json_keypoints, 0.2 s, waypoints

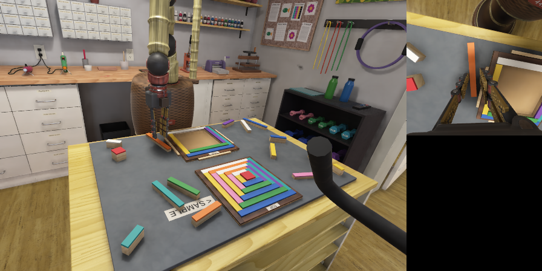R 436 -96 923, 0 1 -100, -39 92 1, 30. Base. Camera 1253 -233 1322, -83 34 -44, 34 94 9
{"arm": {"points": [436.2, -97.5, 1042.9, 446.1, -119.2, 922.7, 426.5, -73.4, 923.1]}, "base": [0.0, 0.0, 0.000]}

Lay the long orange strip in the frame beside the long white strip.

{"arm": {"points": [436.2, -102.5, 1041.4, 446.6, -125.0, 921.4, 426.5, -79.4, 921.4]}, "base": [0.4, -0.8, 0.000]}
